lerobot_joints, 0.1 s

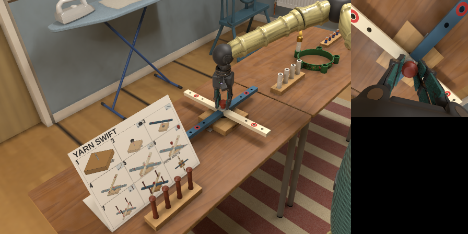R joints 123 59 51 110 -78 -75 127, 689 -357 98, 0 0 -100, 99 12 0, 32. Torso joints 492. Base. Camera 238 751 959, 42 -67 -61, -88 -48 -9
{"j1.pos": 122.5, "j2.pos": 59.2, "j3.pos": 50.8, "j4.pos": 110.1, "j5.pos": -78.1, "j6.pos": -74.9, "j7.pos": 126.9, "grip.pos": 29, "t1.pos": 492.2, "forward.pos": 0.0, "left.pos": 0.0, "turn_left.pos": 0.0}

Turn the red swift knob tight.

{"j1.pos": 122.4, "j2.pos": 58.9, "j3.pos": 50.8, "j4.pos": 109.9, "j5.pos": -77.8, "j6.pos": -75.2, "j7.pos": 126.9, "grip.pos": 41, "t1.pos": 492.2, "forward.pos": 0.0, "left.pos": 0.0, "turn_left.pos": 0.0}
